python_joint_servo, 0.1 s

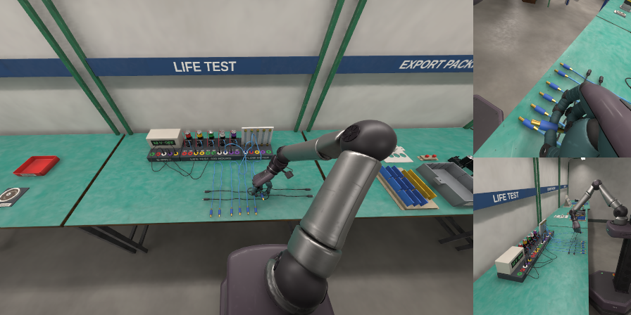R joints 35 50 32 101 8 62 -105, 398 20 87, -32 -5 -95, -16 99 0, 1, tips 18 35 106, 20 57 107, 7 45 63, -10 43 56, -22 42 51. Torso joints 701. Base. Camera 22 150 785, 67 -2 -74, -3 -100 0
arm.servo_j([0.608, 0.865, 0.561, 1.768, 0.136, 1.083, -1.828])
arm.gripper.move(0.001)
arm.move_thumb(0.018, 0.035, 0.106)
arm.move_index(0.020, 0.057, 0.107)
arm.move_middle(0.007, 0.045, 0.063)
arm.move_ring(-0.010, 0.043, 0.056)
arm.move_little(-0.022, 0.042, 0.051)
torso.move(0.701)
base.move(0.000, 0.000, 0.000)

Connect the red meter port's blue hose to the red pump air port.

arm.servo_j([0.619, 0.796, 0.665, 1.842, 0.227, 0.880, -1.853])
arm.gripper.move(0.000)
arm.move_thumb(0.018, 0.044, 0.102)
arm.move_index(0.020, 0.049, 0.103)
arm.move_ring(-0.010, 0.044, 0.055)
